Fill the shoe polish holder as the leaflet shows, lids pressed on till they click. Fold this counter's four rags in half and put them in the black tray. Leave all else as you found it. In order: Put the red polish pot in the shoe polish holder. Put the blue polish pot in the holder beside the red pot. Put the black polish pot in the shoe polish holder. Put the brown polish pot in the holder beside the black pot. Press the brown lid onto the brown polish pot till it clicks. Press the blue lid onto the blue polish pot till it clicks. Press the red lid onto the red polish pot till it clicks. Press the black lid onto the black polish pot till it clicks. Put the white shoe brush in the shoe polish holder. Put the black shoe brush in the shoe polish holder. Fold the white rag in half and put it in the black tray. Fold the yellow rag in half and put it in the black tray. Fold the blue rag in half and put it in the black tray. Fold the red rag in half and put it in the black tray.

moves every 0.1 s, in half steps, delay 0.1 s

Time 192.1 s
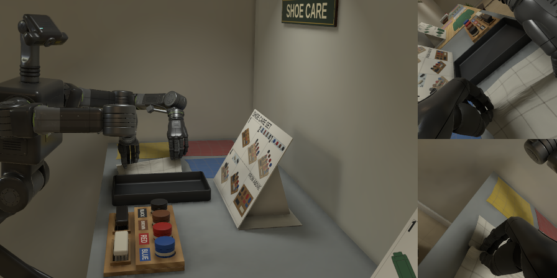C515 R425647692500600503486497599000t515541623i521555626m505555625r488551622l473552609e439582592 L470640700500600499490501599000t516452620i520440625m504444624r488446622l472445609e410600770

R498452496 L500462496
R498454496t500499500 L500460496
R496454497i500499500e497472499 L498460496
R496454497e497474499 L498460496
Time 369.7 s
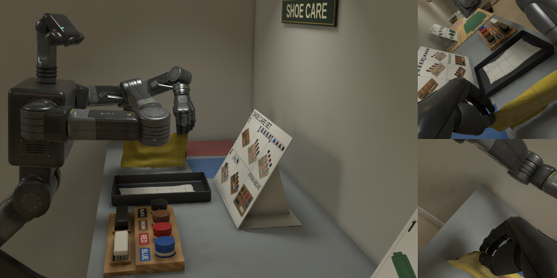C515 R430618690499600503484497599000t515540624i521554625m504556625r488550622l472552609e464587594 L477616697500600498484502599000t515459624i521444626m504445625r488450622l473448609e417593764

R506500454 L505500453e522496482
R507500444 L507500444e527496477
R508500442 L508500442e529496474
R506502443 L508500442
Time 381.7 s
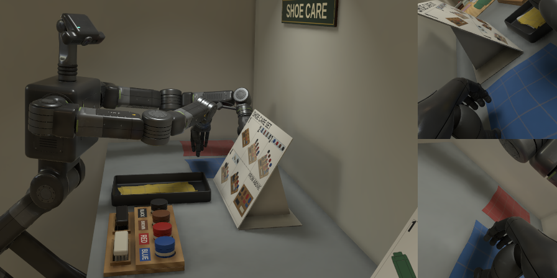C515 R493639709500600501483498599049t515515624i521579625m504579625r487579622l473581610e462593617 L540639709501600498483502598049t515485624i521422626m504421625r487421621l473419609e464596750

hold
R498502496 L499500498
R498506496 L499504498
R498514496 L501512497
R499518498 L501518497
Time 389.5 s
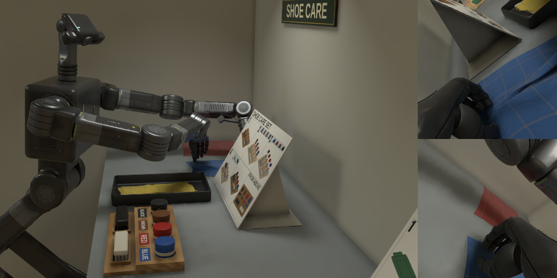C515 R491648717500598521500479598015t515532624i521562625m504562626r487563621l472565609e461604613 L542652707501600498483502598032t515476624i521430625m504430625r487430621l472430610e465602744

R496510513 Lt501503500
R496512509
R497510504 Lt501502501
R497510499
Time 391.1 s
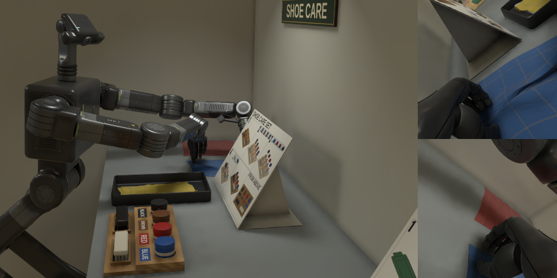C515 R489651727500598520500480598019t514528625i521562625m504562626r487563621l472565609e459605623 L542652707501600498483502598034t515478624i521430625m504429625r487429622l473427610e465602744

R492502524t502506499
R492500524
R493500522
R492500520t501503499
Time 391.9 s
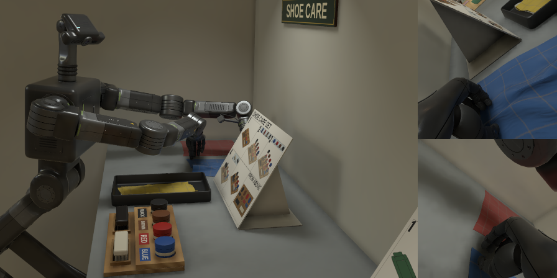C515 R487652735500598520500480598013t516534624i521562625m504562626r487563621l472565609e456605632 L542652707501600498483502598033t515477624i521430625m504429625r487429622l473427610e465602744

hold
R497492499t500494500i500505500m500505500r500505500l500505500 L497498499t500498499r500503500l500503500
R498486496497498499500t500486500i500510500m500511500r500510500l500510500 L498498501t500490498i500504500m500502500r500505500l500505500
R498474492495496498500t500484500i500511500m500511500r500511500l500511500 L497496504t502479495i500510498m500505499
R502464486491494500500t500490501 L497496504t503469489i500516495m500508497
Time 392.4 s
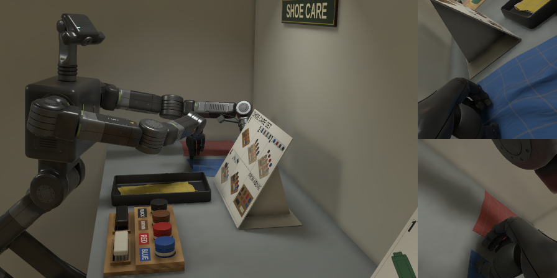C515 R487650735500598519499481598030t516525624i521569625m504570626r487570622l472572609e456604632 L542652708500600498483502598027t515472623i521432625m504430625r487432622l473430610e465602744

R502466474491494500500t499497501 Lt503471488i500516495m501510497r500503500l500503500
R505474466491492500500 L496498502t502482492m501508498r500504500l500504500
R507484456493492499500t500501500e511482478 L495498503t501491497r500505500l500505499
R507488453493492499500 L495498503t501493498i499509498m500505500r500505500l500505499
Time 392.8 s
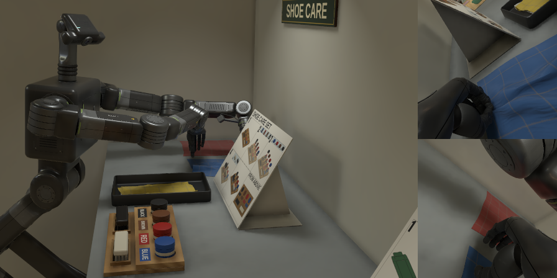C515 R488645730499599513494487599040t515519625i521574625m504574626r487575622l472577609e457600631 L542652708501600498483502598000t517450617i521441623m505439623r487437622l473434610e465602745

R508492451492492497500 L497498504t501496499i499508498r500504500l500504500
R507492452491492500500 L497498504t500499501i499507499m500502501r500504500l500504500
R508492451493492499500 Lt500503502i500504500r500503500l500504500
R507490453493492499500 Lt499506503i500502500r500503500
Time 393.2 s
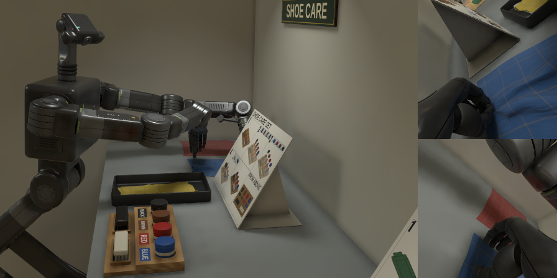C515 R490644720499600508489492599040t515519625i521574625m504574626r487575622l472577609e460598625 L542652709501600498483502598000t516450619i520443624m505442624r487442622l472440609e465601745

R507492453493492499500 Lt499507503i500501500m499500501r500503500l500503500
R507492456493492499500 Lt500507503i500500501
R504494464493494499500 Lt500506503m500499501
R501494477 Lt500504502r500501500l500501500
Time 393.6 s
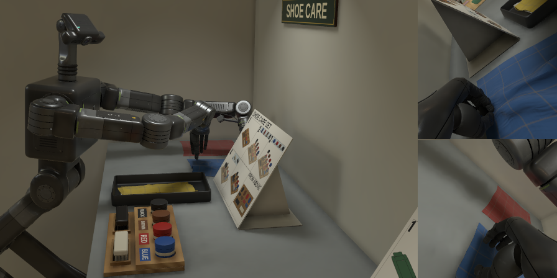C515 R492643712500600503484497599040t515519625i521574625m504574626r487575622l472577609e461597619 L542652710501600498483502598000t515458622i521443625m504442624r487445622l472443609e465601745

Lr500502500l500501500
Lt500509501i500495500m500496501r500492500l500493500
Lt500508501l501493500
Ll500493500
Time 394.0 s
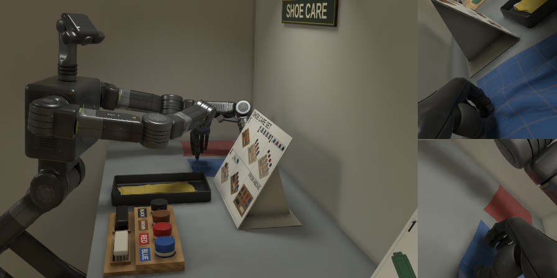C515 R492642710500600502483498598040t515519625i521574625m504574626r487575622l472577609e461596618 L542652710501600498483502598009t515465624i521441625m504440625r487442622l472440609e465601745

Li500498500m500498500l500496500
R498498496 Lt500502500
Rm500501500l500501500 L496494497t500503500i500499500m500498500r500499500l500498500
R498502496 L496490497t500504500i500499500
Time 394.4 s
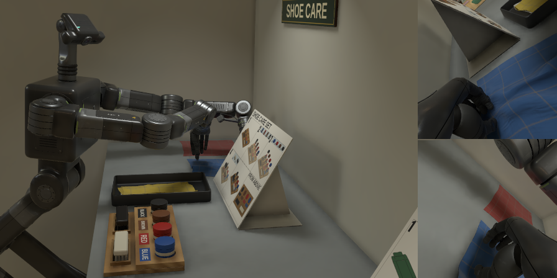C515 R492642710500600502483498599040t515519625i521574625m504574626r487575622l472577609e461596618 L542652709501600498483502598015t515468624i521438625m504438625r487437622l472435609e465601745

R498504496 L497484499t500505500i500496500m500496500r500496500l500496500
R501510493 L496478502l500497500
R502512490 L495478503t500504500i500495500m500495500r500495500l500495500
R502516490 L490482503t500503500i500496500m500496500r500496500
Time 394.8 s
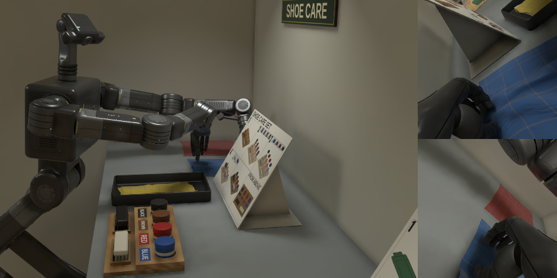C515 R493644709500600502483498599040t515519625i521574625m504575626r487575622l472577609e461597618 L542649710501600498483502598024t515473624i521434625m504434625r487434622l472431609e465601746

R502514490 L490488503t500504500i500495500m500495500r500495500l500496500
R502516490 L493494504t500504500i500496500m500496500r500496500l500496500
R502514490 L495498503t500505500i500496500m500496500r500496500l500496500
R500514491e502502499 L496500500t500505500i500496500m500496500r500496500l500496500
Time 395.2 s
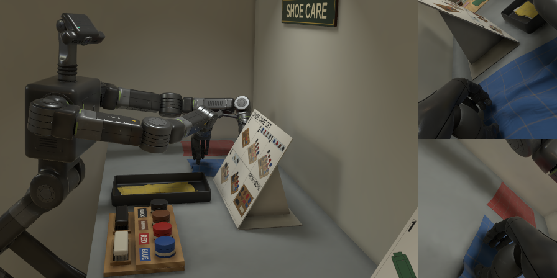C515 R493647708500600502483498598040t515519625i521574625m504575626r487575622l472577609e461599617 L541648711501600498483502598034t515477624i521429625m504428625r487428622l472426609e464600748

R501512493 L497504499l500497500
R500512496 L497508499
R498510496 L497512499
R496510497 L496512497
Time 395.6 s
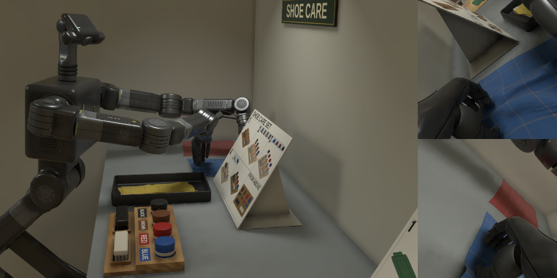C515 R494650707500600502483498598040t515519625i521574625m504575626r487575622l472577609e461600616 L541649711500600498483502598041t515481624i521425625m504425625r487425622l472423609e464601748

R497508499 L498510496
R499506498 L498508496
R497502499t500501500i500499500m500498500r500499500l500498500 Lt500498500r500502500l500501500
R497500499t500502500 L496502497t501493500i500503500m500502500r500506500l500505500
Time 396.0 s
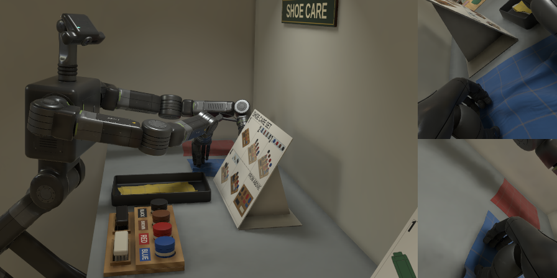C515 R494652707500600502483498598041t515519625i521574625m504575626r487575622l472577609e461601616 L541652711501600498483502598042t515481624i521425625m504425625r487425622l472423609e464602748

R496500502m500499500r500496500l500496500 L497498495t500497500m500504500r500503500l500503500
R497500504t500508499i500496500m500498500r500494500l500494500 L499498494t501492499i500505500m500503500r500504500l500505500
R497500504t500503500i500498500m500498500r500499500l500499500 L499496494t500500501i500501500r500501500l500502500
R496500505t500506499i500498499m500498499r500497500l500497500 L499498494t500496500i500502500m500501500r500504500l500504500
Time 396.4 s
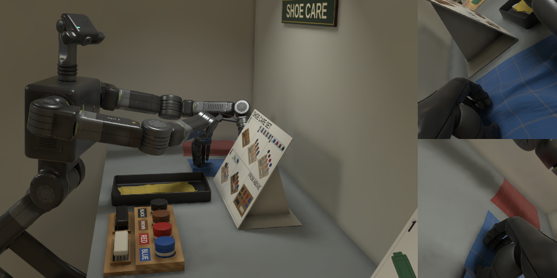C515 R494652707500600502483498599037t515519625i521572625m504573626r487570622l472572609e461601617 L541652710501600498483502598031t515475624i521429625m504428625r487430622l472428609e464602747

R496500505t501517497i500493499m500495499r500496500l500496500 Lt501488497i500507499m500505499r500504500l500504500
R497500506t500503500i500499500m500499500r500497500l500497500 L499498494t500499500i500503500m500504500r500501500l500501500
R496498505t500510498i500495499m500497499r500497500l500497500 Lt500494499i500503500m500502500r500502500l501502500
R496498505t501521493i500489497m500493498r500496500l500496500 L498496492t499505502i500499501r500501500l501500500
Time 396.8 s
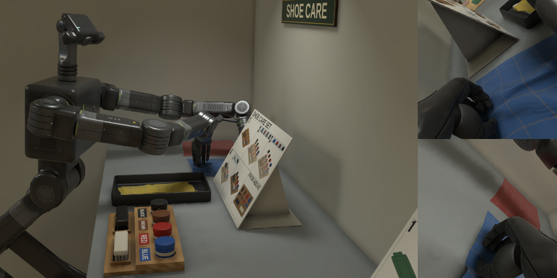C515 R494652708500600502483498599028t516526624i521568625m504569625r487567622l472569609e461601618 L541652709500600498483502598022t516469623i521434625m504432625r487433622l472431609e464602747

R496498505t503534487i500482495m501490497 Lt499500500i500501500m500501500r500504500l500504500
Ri500485496m501491498r500497500 L498496492t501488497i500508498m500505499r500504500l500505500
R496496502t502513495m500494499r500496500l501496500 Lt502475491i500514496m500508498r500504500
Rt498480508i500507503m499504503r500502500l501502500 Lt500503501i500500501m500502500r500499500l500499500
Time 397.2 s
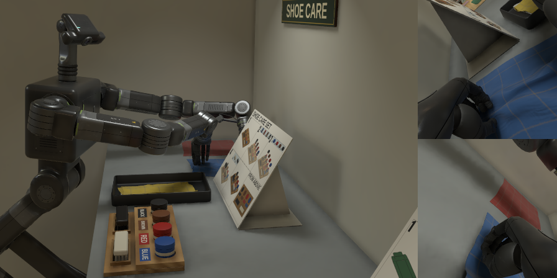C515 R493652709500600502483498598000t516550616i521557623m505559622r487563622l472565609e461601618 L541652708500600498483502598012t516464622i521438624m504435625r487437622l472435609e464602746

Li500495502
Rl500503500 Lt499516505i500494502
Rr500501500 Lt499506502
Rt500496501
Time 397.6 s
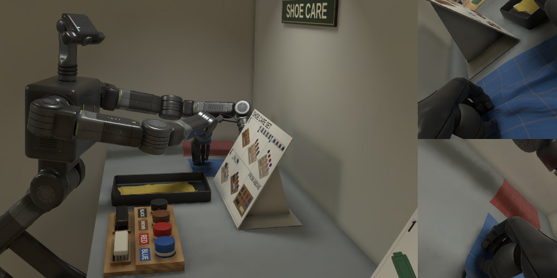C515 R493652709500600502483498598016t515532624i521563625m504564625r487565622l473567609e461601619 L541652708501600498483502598020t515471625i521436625m504436625r487435622l472434609e464602746

hold
Rt501496500i500501500m500501500l500501500 Lt500498500i500502500m500501501r500502500l500501500
R499494498t501496500r500501500 L498498496
R497490499t501496500i500501500m500501500 Lt500496499i500502500l500502500
R497484499t500494500i500504500m500504500r500504500l500503500 L499500494t500494498i500502499m500501499r500505500l500505500
R497484499t500499500i500502500m500502500r500502500l500502500 L499500494t501488497i500505499m500503499r500506500l500506500
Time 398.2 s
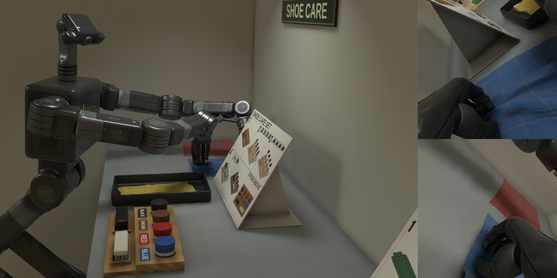C515 R493651709500600502483498599022t515527624i521565625m504565625r487566622l473568609e461601619 L541652708501600498483502598018t515470625i521437626m504437626r487437622l472435609e465602746

R500486500503500501500t500496500i500506500m500506500r500505500l500506500 L498498492t502482494i500509497m500504498
R497490499t500499500i500502500m500502500r500502500l500502500 Lt503475490i499513496m500506498
R497494499t500494500i500506500m500506500r500506500l500506500 L497496495t503474487i499514494m500508497l501501500
Rt500499500i500501500m500501500r500502500l500501500 L497496495i499514494r500501500l500501500
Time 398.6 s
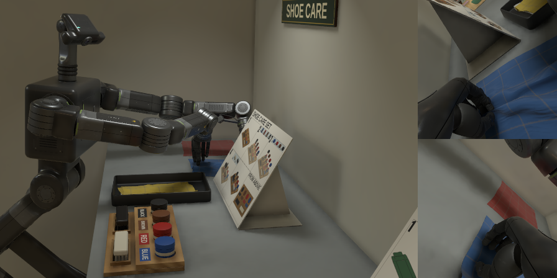C515 R493649710499600503483497598031t515524624i521570625m504570625r487570622l473572609e461600619 L541652707501600498483502598000t516457621i521443624m504441624r487443622l472440609e465602745

Rt500494500i500506500m500506500r500506500l500506500 L498494492t504475487i499516494m500506498r500502500l500502500
Rt500499500i500501500m500501500r500501500l500501500 Li499517493m500506498l500502500
Rt500494500i500506500m500507500r500506500l500506500 Lt504477488r500502500l500502500
R496500497t500499500i500501500m500501500r500501500l500501500 Lt503479489i500517494r500502500l500502500
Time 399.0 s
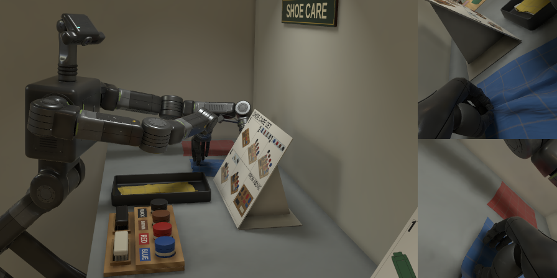C515 R493649710499600503483497598040t515519624i521574626m504574625r487575622l472577609e461600619 L542652706501600498483502598000t515455621i520441625m504443624r487444622l472442609e465602745

Rt500494500i500506500m501506500r500506500l500506500 Lt503481490i501515494
Rt500499500i500501500m501501500r500501500l500501500 Lt503482492i501515495m501505499
R499502498t500494500i500506500m500506500r500506500l500506500 Lt503484493i500513495m501504499
R499504498t500494500i500506500m500505500r500505500l500505500 Lt502485494i499513496l500501500
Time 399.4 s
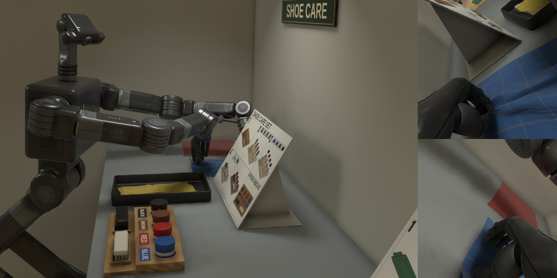C515 R493649710499600503483497598048t515515624i521579626m504579625r487579622l472581610e461600618 L542652706501600498483502598000t516455622i521442625m504443624r487446622l472444609e465602745

R497506499 Lt502487494i499512496r500501500
R497506499 Lt501489496i500511497m500503499
R497506499 Lt501491497i500510497
R499506498 Lt501492497i500509497
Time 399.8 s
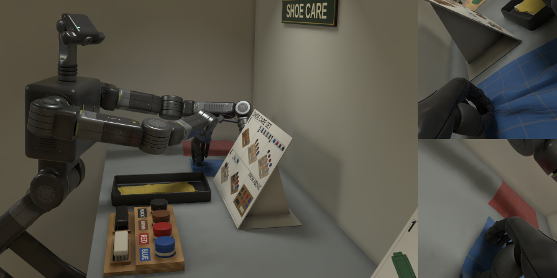C515 R493651710499600503483497598059t515510624i521584626m504584625r487584622l472586610e460601619 L542652706501600498483502598000t516456622i520442626m505443625r487447622l472445609e465602745

Lt501494498i500508497r500501500l501501500
R496502497t500502500i500499500m500498500r500499500 Lt500496499i500507498m500502500
Rt500505500m500499500r500495500l500494500 Lt500497499i500506498
R496500502t500503500m500499500r500499500l500498500 Lt500498499i499505498m500501499
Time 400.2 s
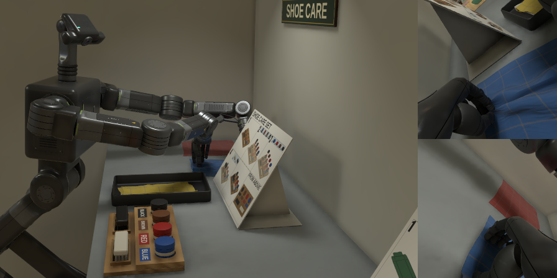C515 R493652710499600503483497598059t515509624i521584626m504584625r487584622l472586610e460601619 L542652706501600498483502598000t516456623i521442626m504443625r487448622l473446609e465602745

R497500504t501503500m500499500r500496500l500496499 Lt500499500i499504499m500501499r500501500l500501500
R497500506t501512499i499495499m500497499r500497500l500498499 Lt499500500
R496500505t500505500i500496500m500496500r500497500l500498500 Lt500498500
R494500505t500501500i500495500m500495500r500497500l500498500 Lt500499500
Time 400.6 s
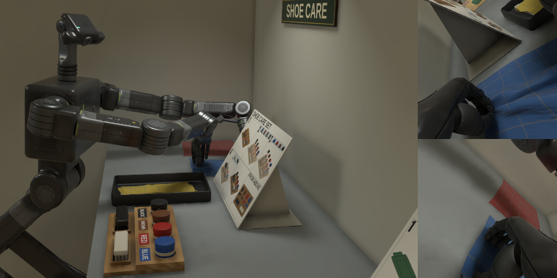C515 R493652710499600503483497599057t515510624i521582625m504582625r487580622l472581609e460601620 L541652706501600498483502598000t515458623i521443626m504443625r487448622l473447609e465602745

R496500505t500505500m500499500r500496500l500496500 Li500502499
R496500505t501516498i500493499m500498499 Lt500501500
R496500505t501505500i500497500m500497500
R497500506t501509499i500495499m500496500r500496500l500496500
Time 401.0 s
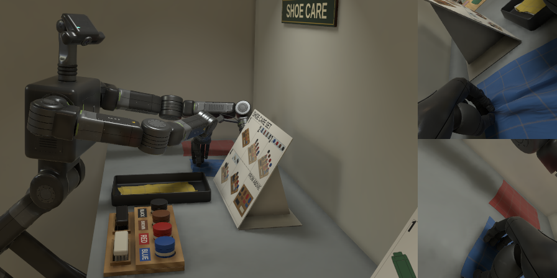C515 R493652711499600503483497598048t515514624i521576625m504578625r487576622l472577609e460601621 L541652706501600498483502598000t515458624i521444625m504444625r487449622l473447609e465602745

Rt500498501i500500501m500500501r500499500l501500500
Rt500503500i500499500m499500500r500498500l500499500 Lt500499500
Rt500511499i500496500m500498500r500497500l500497500
Rt501518497i500492499m500495499 Lt500498500
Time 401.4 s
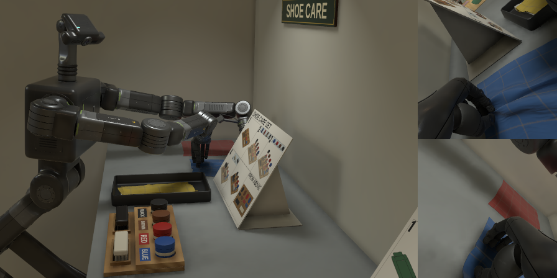C515 R493652712499600503483497598042t515517624i521573625m504576625r487573622l472575609e460601622 L541652706501600498483502598000t515459624i521444625m504444625r487449622l473447609e465602745

Rt501516497r500497500l500497500 Lt500499500
Rt501509498i500495499m500496499r500496500l500496500
Rt500502500m500497500r500495500l500495500
Rt499498501i500499500 Lt500501500
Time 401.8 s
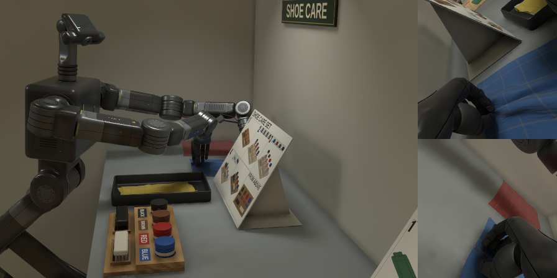C515 R493652712499600503483497598020t516533621i521566624m504571624r487569622l472571609e460601622 L542652706501600498483502598000t515459624i521444625m504444625r487449622l473447609e465602745

Rt499496502 Lm500500501
R498498496t499495502i500502501m500501501r500501500l500501500
R497498495t500493502i500504501r500504500l500504500
R498498492t500492502i500505501m500502501r500506500l500506500
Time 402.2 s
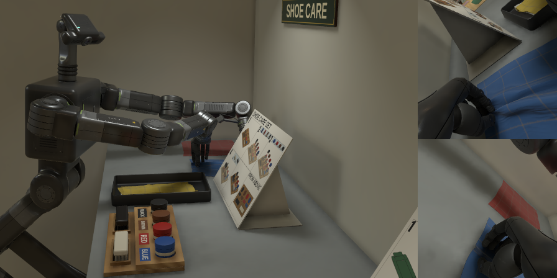C515 R493652712499600503483497598022t515531623i521566625m504569625r487566622l472568609e460602621 L542652706501600498483502598000t515460624i521445625m504444625r487449622l473447609e465602745

Rt500493501i500502500m500499500r500503500l500503500
R501498493t500493501m500499500
R501500493t500497501i500498500m500497500r500498500l500498500
R500500491t500502500m500499500r500494500l500494500
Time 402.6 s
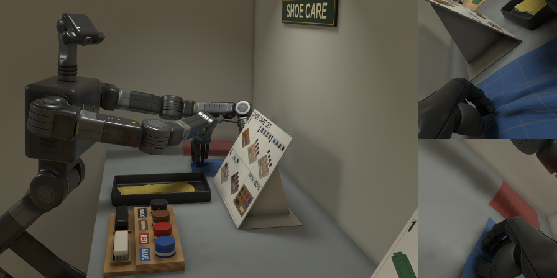C515 R493652711499600503483497598027t516527624i521569625m504569625r487570622l472572609e460602621 L541652706501600498483502598000t515460624i521445625m504444626r487449622l473447609e465602745

R498500492t499500500m500498500r500498500l500498500
R498500492t499501500i500499500r500495500l501495500
Rt500510498i500494499m500496499
Rt502522492i499487496m500493497r500496500l500496500
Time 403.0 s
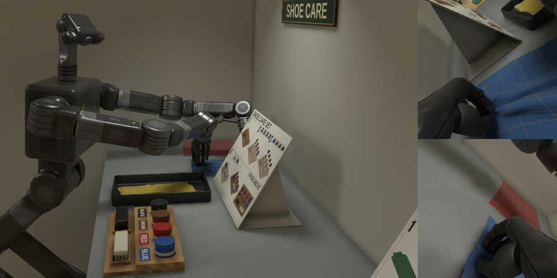C515 R493652710499600503483497598021t516531623i521567625m504567625r487565622l472567609e460602620 L542652706501600498483502598000t515460624i521445625m504444626r487449622l473447609e465602745

R496498502t503530487i499482494m500490497
Rt503523489i499486495m500492497r500497500l500497500
R496496505t502515493i500490497m500495499
Rt502513494r500497500l500497500
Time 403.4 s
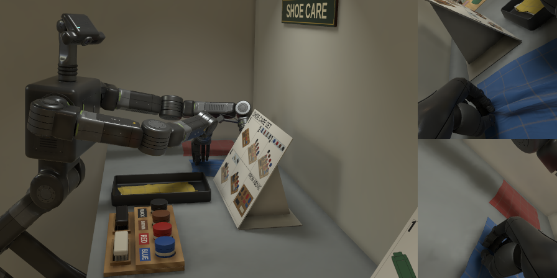C515 R493652710499600503483497598000t516546619i520560623m504560623r487561622l472563609e460602620 L542652706501600498483502598000t515460624i521445625m504444626r487449622l473447609e465602745

Rt501509497i500491498m500496500r500497500l500497500
Rt500505499i500493499m500497500r500497500l500497500
Rt500501500i500496499m500498500
Rt499499501i500496499r500497500l500498500
Rt499498501i500497499l500498500 Li500499500
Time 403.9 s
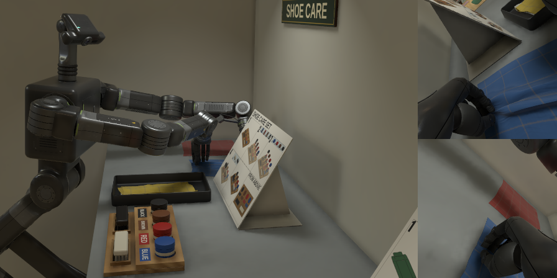C515 R493652711499600503483497598000t517545621i521559625m504559624r487557622l472559609e460602620 L542652706501600498483502598000t515460624i521445625m504444626r487449622l473447609e465602745

R497498499t499496502i500498500m500499500r500500499l500499500 L496496497t500502501i500498501m500498500r500497500l499497500
Rt499492503i500501501m500500501r500503500l500503500 L496494497t500506501i500495501m500496500r500492500l500494500
R496496502t499497502m500501501r501500500l501500500 Lt500508500i500494500m500494500l500490500
Rt500506498i500497499m500498500r500498500l500498500 Li500495500r500492500
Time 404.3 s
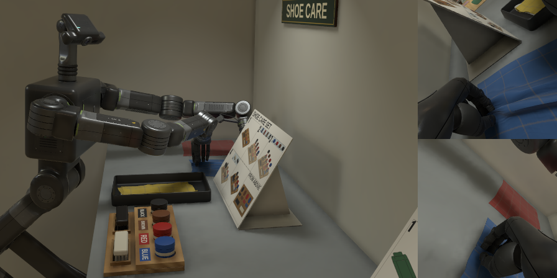C515 R493652711499600503483497598003t516540623i521558625m504558624r487557621l472558609e460602620 L541652706501600498483502598005t515462625i521443626m504442625r487446622l472444609e465602745

R498496501t502516494i500492497m501496498r500497500 L499492498r500495500l500494500
R498496501t502518493i499490497m501494498r500498500l500498500 L499486498
Rt502518493i499491497 L497476499
Rt502518492i499490496 L496470502t500501500
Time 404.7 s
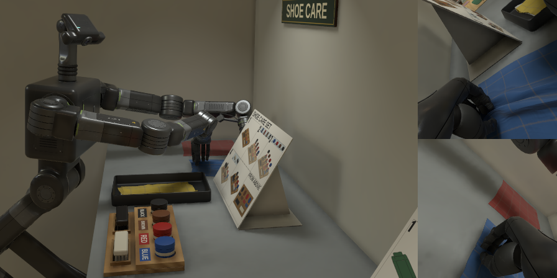C515 R493652712499600503483497598000t516543622i521557624m504558624r487555622l472556609e460602621 L542651706501600498483502598015t515468624i521438626m504438626r487438622l472436609e465602745

Rt502517492m500494498r500499500l500499500 L496468505
Rt502515494i500491497m500494498 L496472509497500499500
Rt501513494i500492497m500495498r500499500l500499500 L493482517493500499500
Rt501512495 L491494527487500497500
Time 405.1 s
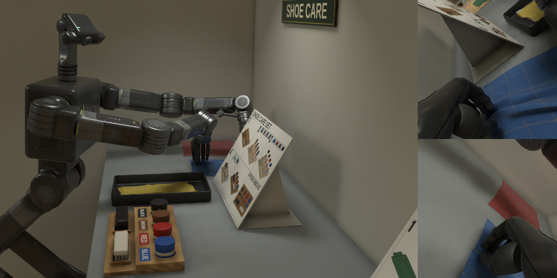C515 R493652712499600503483497598000t516543623i520557625m504557625r488554622l472556609e460601621 L541645707501600498483502598016t515469624i521438626m504438626r487438622l472435609e465600747

Rt501511496i500493498r500499500 L491502534483500498500
Rt501510496 L490504537483500498500
L491506534486500498500
Rt500509497i500494498m500497499 L490508532490500498500
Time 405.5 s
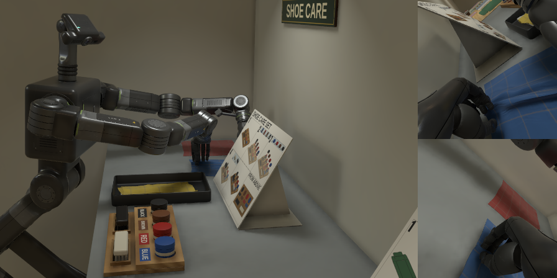C515 R493652712499600503483497598000t516543623i521557625m504557625r488553622l472555609e460601621 L540645713502599488483512598016t515469624i521438626m504438626r487438622l472435609e462602751

Rt500508497 L491512530495500498500
Rl500499500 L492514529
Rt500507498i499495499 L493518526
Rt500506498 L494516519
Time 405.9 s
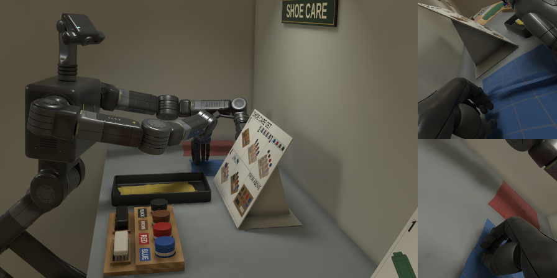C515 R493652712499600503483497598000t516543623i521557625m504557625r488552622l472555609e460601621 L539648719503598483483517597016t515469624i521438626m504438626r487438622l472435609e460604753

L497516511
Rt500505498i500496498r500499500 L496510502
Rt500503499i500497499m500498500 L497506499
Rt500502500i500498499 L496500502
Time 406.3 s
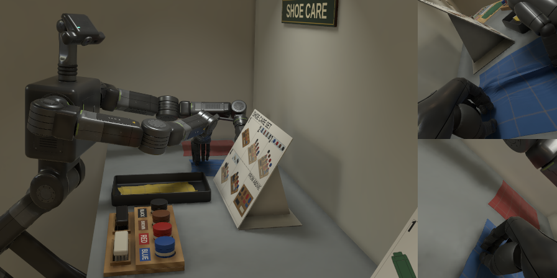C515 R493652712499600503483497598000t516542623i521557625m504557625r488552622l472554609e460601621 L539651722503598483483517597016t515469624i521438626m504438626r487438622l472435609e460605753

L497500506
Rl500499500 L496500509
Rt500501499 L494500514
Rt499501500i500498500r500499500 L494498519
